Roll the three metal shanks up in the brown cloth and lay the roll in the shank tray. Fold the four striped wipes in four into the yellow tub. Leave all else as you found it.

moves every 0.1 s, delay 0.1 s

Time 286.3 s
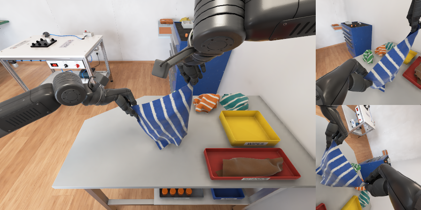C543 R529556336537591516459500591000t514545623i523552626m504547625r487547622l472549609e592493275 L482590338553583482468500405000t513460625i519449626m504450626r487453622l473451610e383565281 E500540

R503507488496508509500 L486478485504495515500
R502507488497508509500 L487478486503495515500
R501508487497509510500 L488478485503495515500e502476504
R501509487497509510500 L488477485503495515500
R500509488498508509500 L489477485503495515500
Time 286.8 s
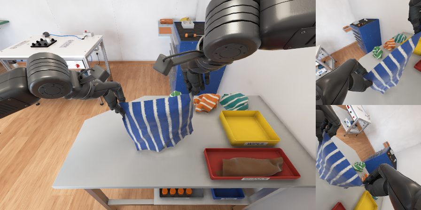C543 R529560330525597507472500596000t514545623i523552626m504547625r487547622l472549609e597495274 L474580332533594492477500403000t513460625i519449626m504450626r487453622l473451610e382555281 E500540

R500509489498507508500 L491479486502495514500
R499507491499506507500 L493483489502496512500
R500505493499505506500 L495487492501498509500
R500502496 L497493496500499505500
hold
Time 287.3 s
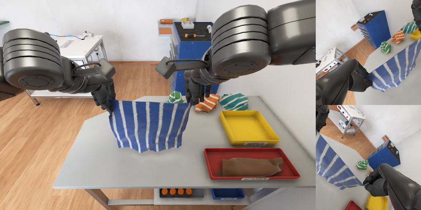C543 R528565325511599502485500599000t514545623i523552626m504547625r487547622l472549609e600497274 L468571326511599499485500401000t513460625i519449626m504449626r487453622l473451610e385545285 E500540

hold
hold
hold
L501499499
L502499499
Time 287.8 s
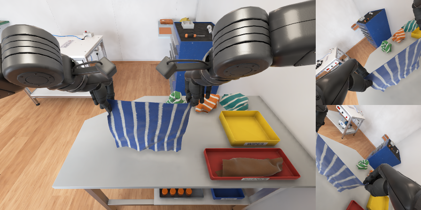C543 R528565324509600501487500599000t514545623i523552626m504547625r487547622l472549609e600498274 L467570325508600498486500401000t513460625i519449626m504449626r487453622l473451610e386545285 E500540

hold
hold
hold
hold
hold
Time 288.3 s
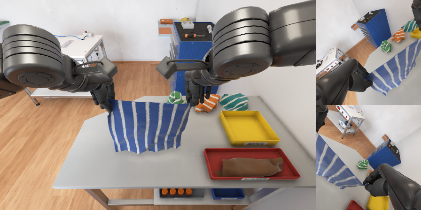C543 R528565324509600501487500599000t514545623i523552626m504547625r487547622l472549609e600498274 L468570325508600498485499401000t513460625i519449626m504449626r487453622l473451610e386545285 E500540

hold
hold
hold
hold
hold
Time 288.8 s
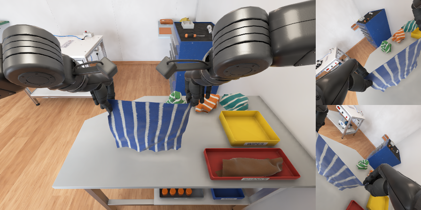C543 R528565324509600501487500599000t514545623i523552626m504547625r487547622l472549609e600498274 L468570325508600498485500401000t513460625i519449626m504449626r487453622l473451610e386545285 E500540

hold
hold
hold
hold
hold
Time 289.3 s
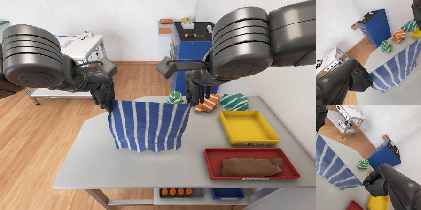C543 R528565324509600501487500599000t514545623i523552626m504547625r487547622l472549609e600498274 L468570325508600498485500401000t513460625i519449626m504449626r487453622l473451610e386545285 E500540

hold
hold
hold
hold
hold
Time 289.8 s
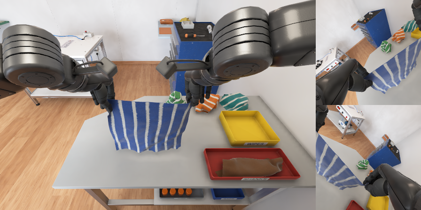C543 R528565324509600501487500599000t514545623i523552626m504547625r487547622l472549609e600498274 L468570325508600498485499401000t513460625i519449626m504449626r487453622l473451610e386545285 E500540

hold
hold
hold
hold
hold
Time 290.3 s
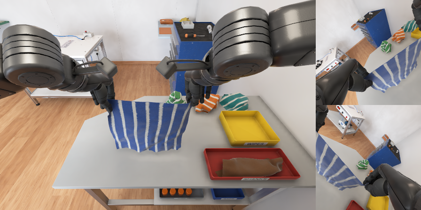C543 R528565324509600501487500599000t514545623i523552626m504547625r487547622l472549609e600498274 L468570325508600498485500401000t513460625i519449626m504449626r487453622l473451610e386545285 E500540

hold
hold
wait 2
R500504500 L500505501
R500509502 L500511502
R500515504 L500518504
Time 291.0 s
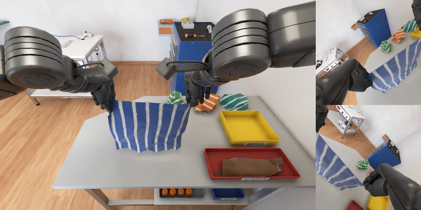C543 R528567325509600501487500599000t514545623i523552626m504547625r487547622l472549609e600498274 L468572326508600498485499401000t513460625i519449626m504449626r487453622l473451610e386545285 E500540

R501517507e496504507 L500520506
R501518508 L500521508
R500517510 L500519509
R500516513 L500518513499500500500
R501515517499500500500 L500516517
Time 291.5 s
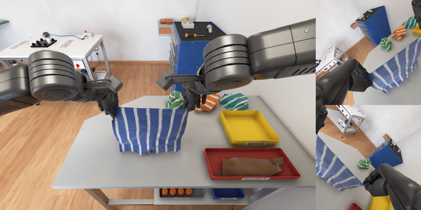C543 R528575329509600501487500599000t514545623i523552626m504547625r487547622l472549609e598500278 L467581330508600498486499401000t513460625i519449626m504449626r487453622l473451610e385550285 E500540

R501514523497500501500 L500515522498500500500
R501514526497500501500 L500514524497500500500e507503507
R501514527498500500500 L501513525
R501514526499500500500e490509514 L501513525499500500500
R500514525499500500500 L500514523
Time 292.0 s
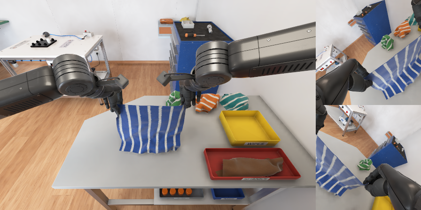C543 R528583341509600496487505599000t514545623i523552626m504547625r487547622l472549609e596506285 L468589341508599494485495401000t513460625i519449626m504449626r487453622l473451610e388553288 E500540

R500515523 L500514522
R501516523 L500516522
R501516523 L501516523
R501516523502500500500e494518514 L501516522
R501516522e497522514 L500515522
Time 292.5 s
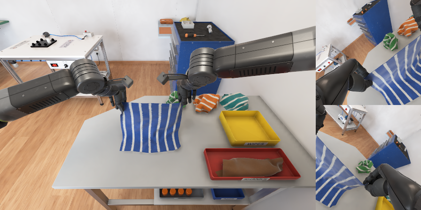C543 R528592354509600495487506599000t514545623i523552626m504547625r487547622l472549609e592512293 L468598353508599493485494401000t513460625i519449626m504449626r487453622l473451610e392558291 E500540

R501516521e497522513 L500516521501500500500
R501515520 L500515520502500500500
R500515518502500501500 L501514518503500500500
R500514517504500500500 L501514518503500500500
R500514516505500500500 L500514517504499500500
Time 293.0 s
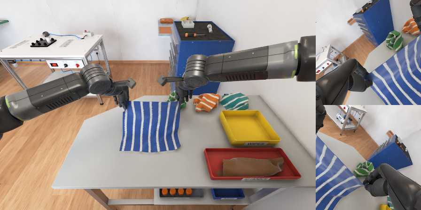C543 R528600364509600498487503599000t514545623i523552626m504547625r487547622l472549609e589521298 L468606364508600495485497401000t513460625i519449626m504449626r487453622l473451610e396562294 E500540

R500513515505500500500 L500514516505499500500
R501511512505500500500 L500511513506500500500
R501508508505500500500 L501508509505500500500
R501505504 L501504504503500500500
hold
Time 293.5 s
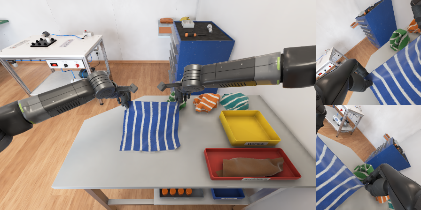C543 R528606371509599506487495599000t514545623i523552626m504547625r487547622l472549609e587527301 L468612371508600503486504401000t513460625i519449626m504449626r487453622l473451610e398566295 E500540

hold
R500498499 L500499499
hold
hold
hold
L500498499
R500498499
hold
L500498499
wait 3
R501501494503500500500 L500501496503500500500e496498497
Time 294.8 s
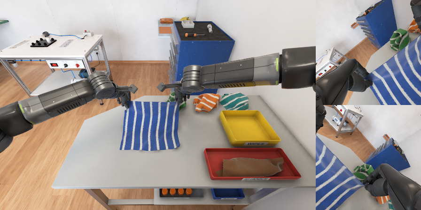C543 R528606372509599506487495599000t514545623i523552626m504547625r487547622l472549609e587527302 L468612372509600503486504401000t513460625i519449626m504449626r487453622l473451610e398566295 E500540

R500504489506500500500 L499504492506500500500
R500507483508500500500 L499506487508500500500
R499509479509500500500 L499508484509500500500
R499511477510500500500 L499510482510500500500
R499511477510500500500 L499510482510500500500
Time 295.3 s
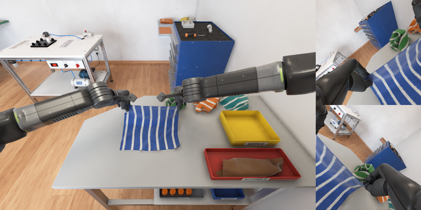C543 R528608367509599514486487598000t514545623i523552626m504547625r487547622l472549609e590528301 L467615369509599512486513402000t513460625i519449626m504449626r487453622l473451610e394568292 E500540

R499513477510500500500 L499511481510500500500
R500513477509500500500t504518492e508522502 L499511481510500500500e494509490
R500515475509500500500e508529503 L499513479509500500500e491514485
R500515475509500500500 L499513479509500500500
R499516475509500500500 L499514478509500500500
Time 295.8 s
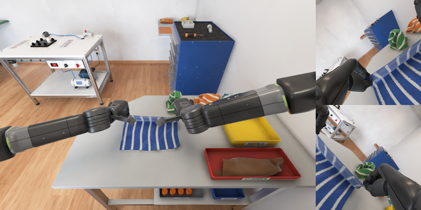C543 R527615356509594533486469594000t514545623i523552626m504547625r487547622l472549609e594538302 L467621359509595530486531406000t513460625i519449626m504449626r487453622l473451610e389574285 E500540

R499517475509500500500 L499514479509500500500
R499517476508500500500e498529503 L499513479508500500500
R500517477508500500500e501534501 L500512480507500500500i501515494
R500516478508500500500e500534500 L500512480507500500500
R500516478507500500500e499533499 L500512480507500500500
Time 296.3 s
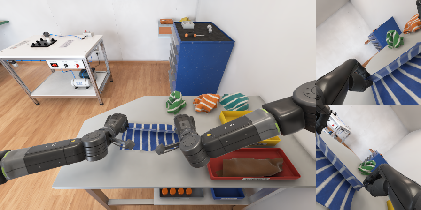C543 R527624344509588546486455588000t514545623i523552626m504547625r487547622l472549609e594552304 L466628350509589544486545412000t514460625i521450626m504449626r487453622l473451610e386583276 E500540

R500515479507500500500e500534497 L500511481507500500500i494511495
R500514480506500501500e502534494 L500510483506500500500
R500511484505500500500e502529494 L501507486505500500500
R501508489503500500500e501521494 L501504490504500500500t504478491i498513494
R501507492502500500500e502516495 L500504493i499514494
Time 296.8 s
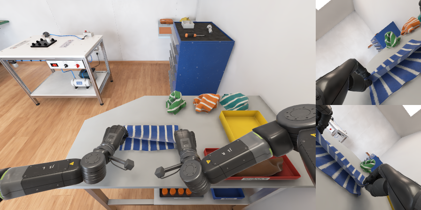C543 R526630335509583555487446583000t514545623i523552626m504547625r487547622l472549609e594569302 L466633342509584553486554417000t513457624i521450625m504450626r487453622l473451610e384589270 E500540

R501505494e502514494 L500503494501500500500
R500504495501500500500e503512495 L500502496
Re503510495 L500500497
R501501498
hold
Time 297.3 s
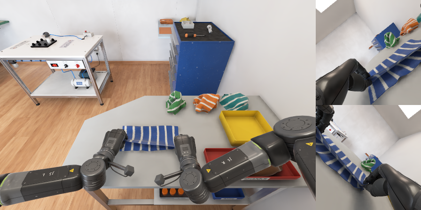C543 R526634332509581558487443581000t514545623i523552626m504547625r487547622l472549609e595576299 L466635339509583555486556418000t512457624i518449626m504449626r487453622l473451610e384590269 E500540

hold
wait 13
Rt503517493i497486495m500496498l500501500 Lt506480492i502514495r500499500l499499500
R500498500t502506497i498495497m500504499r500507501l500506500 L500498499t505491496i502506498m500499499r500493500l498493501
R500497500t502491500i499507499m500513500r500514501l499512501 Lt503507499i501491500m500490499r499482502l498484501
Rt502484501i498508499m499516501r500516500l500517500 L500497499501500500500t502513500i499485501m500485500r500483500l500485500
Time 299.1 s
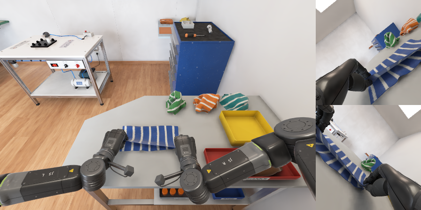C543 R526634332509581558487444581000t513544623i523552626m504548625r487549622l472551609e596576299 L466635339509583555486556418000t513458624i522451625m504449626r487452622l472449610e384590269 E500540

R501498499t502483501i498511498m500512501 Lt503515501i500483500m500487500l501491499
R501498499i499512499m500507500r500506499l501506499 L501498499t501510501i500489499m500493500l501495499
Rt500496501i500507501m501503500l501502500 L501498500t500503500i500497499m500499500l501497499
Lr500499500
Rt500501500l500501500
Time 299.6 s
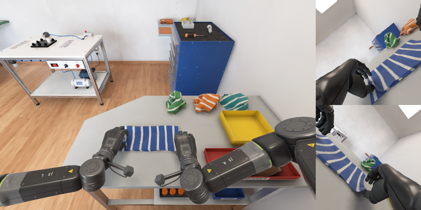C543 R526633332509581558487443581023t515527624i521566625m504565625r487565621l472567609e596576299 L465634339509582556486557419024t516472624i521434625m504434625r487435622l472433609e384590268 E500540

Ri500499500
hold
R500497498 L501497498
R500495497 L500494496
R500492495 L499490493
R500490493 L499487491
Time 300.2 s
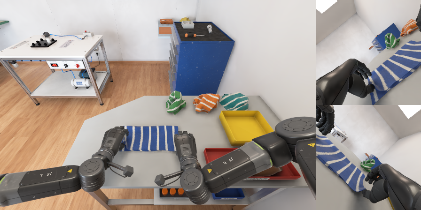C543 R526632331509581558487443581022t515528624i521565626m504565625r487566621l472568609e596575299 L465633338509582556486557419022t515472624i521434625m504435625r487434622l473432609e384590268 E500540

R499489491 L499485490
R499489491 L499485490
R499489492 L499486491
R500491494 L500488492
R500494496 L500492495
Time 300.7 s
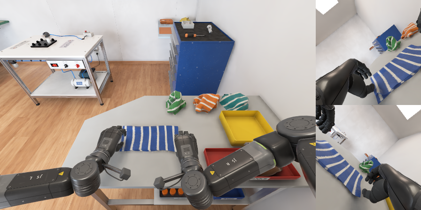C543 R525627328509581558487443581022t515528624i521565626m504565625r487566621l472568609e596575299 L465626334509582556486557419022t515472624i521434625m504435625r487434622l473432609e381587267 E500540

L500496497
hold
hold
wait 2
R499496500498498500500t500497500i500503500m500503500r500503500l500503500e502492502 L498497500498501500500
R497493502496495500500t500492500i500508500m500509500r500509500l500509500e506485501 L495494500497502500500e493486499
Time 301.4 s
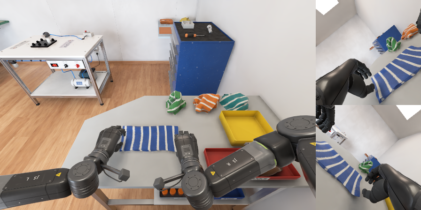C543 R525626327509581558486444581022t515528624i521565626m504565625r487566621l472568609e596574299 L465625333509583556486556419022t515472624i521434625m504435625r487434622l473432609e381587266 E500540

R496489503494492500500t500492500i500508500m500509500e512479499 L492490500496503499500
R495488504493489501500e514476496 L490489500494504498500
R493487504492487501500 L489488500493505498500
R492486505491486500500 L487486500493505498500
R491487506490485499500 L487487500492505497500
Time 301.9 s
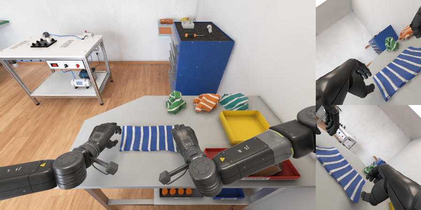C543 R522621329499588548472453584039t515520624i521574626m504574625r487574621l472577609e602564298 L460620333514587547482549415022t515472624i521434625m504435625r487434622l473432609e375578263 E500540

R490488507490484499500 L486487500492505497500
R490490507491484499500 L486487501492505497500
R490492506492484499500e504474496 L487488501493505497500
R490494506492484499500e500474498 L488490501493505498500
R489497507493484498500e498478500 L488492501494505498500
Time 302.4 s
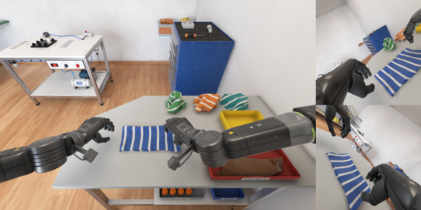C543 R516617332491594532448468579040t515520624i521574626m504575625r487574621l472577609e607551295 L453615333522592533476538411022t515472624i521434625m504435625r487434622l473432609e370566256 E500540

R489499508493484498500e494480502 L488492502494505498500
R488500508494483498500 L488492504494505497500
R488500508494482498500 L488493505494505497500
R486500509494480497500 L488491506495505497500
R486500509495480497500 L488492506495505498500
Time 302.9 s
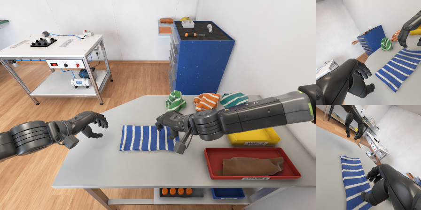C543 R510616335487597519428478565040t515520624i521574626m504575625r487574621l472577609e603538297 L448611334528593522470530409022t515472624i521434625m504435625r487434622l473432609e367560251 E500540

R485501509495480497500 L488492507495505498500
R486502509496481497500 L488493507494505497500
R486500510497482497500 L490493507495505497500
R488500508497484498500e457481506 L492495506495504498500e500494505
R491501506498487497500e473495505 L494495505496503499500
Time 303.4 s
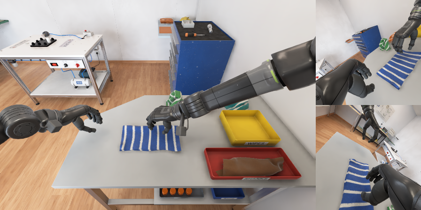C543 R502617340489599506407487535040t515520624i521574626m504575625r487574621l472577609e581519301 L441607337534593510463523410022t515472624i521434625m504435625r487434622l473432609e367557250 E500540

R494503504498488497500e482504506 L496495504497503499500
R492503504498488497500e480505506 L496497504496503498500
R490503505498487496500e480507506 L494497505496503498500
R489505505499487496500 L493498505496503498500
R490507505500488497500 L495498504496503499500
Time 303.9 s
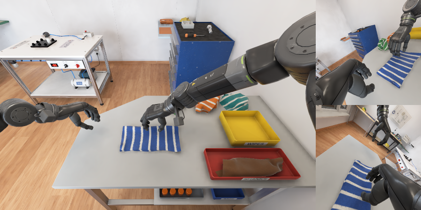C543 R498620343495600501401494514040t515520624i521574626m504575625r487574621l472577609e569520304 L438607340537593501459518411022t515472624i521434625m504435625r487434622l473432609e368556253 E500540

R493508504500490498500e487513506 L497498503496502499500
R495508503500493498500e493515506 L499498503497502499500
R498505501e496510504 L500498501498501499500
R499502499
hold
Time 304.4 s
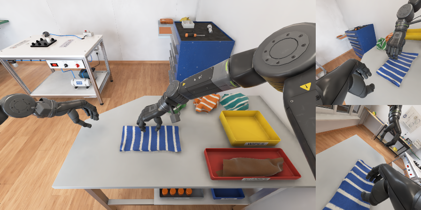C543 R495624345498600500400498501040t515520624i521574626m504575625r487574621l472577609e563526307 L437606341539592494456513411022t515472624i521434625m504435625r487434622l473432609e369557255 E500540

hold
hold
R501504500500499500500
R501511499
R500517498e502517505
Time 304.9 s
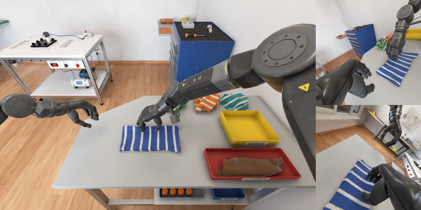C543 R495625345498600500400498500040t515520624i521574626m504575625r487574621l472577609e563527307 L437606341539592495456514411022t515472624i521434625m504435625r487434622l473432609e369557256 E500540

R500519498e505521506
R501519499e506522505
R501517499e505520504
R501513499e502515503
R500508499e502511502
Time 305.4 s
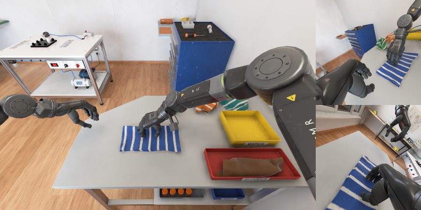C543 R494635344498600499400498500040t515520624i521574626m504575625r487574621l472577609e565537310 L437607342539592495456513411022t515472624i521434625m504435625r487434622l473432609e369557256 E500540

R500507498e502511502
R501506499e503509501
R501503500e503508501
R501503499
hold
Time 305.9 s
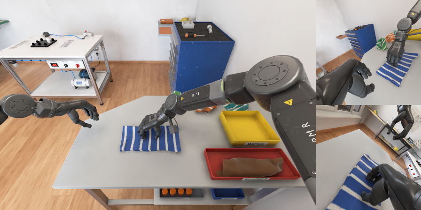C543 R494638345498600500400498501040t515520624i521574626m504575625r487574621l472577609e567541310 L437606341539592495456513411022t515472624i521434625m504435625r487434622l473432609e369557256 E500540

R501502499
hold
Ri500501500
Rt500499501
Rt500504501i500494500m500495500r500495500l500495500
Ri500494500
Rt500505500i500494500m500495500l500495500
Rt500507500i500494500m500495500r500496500l500495500
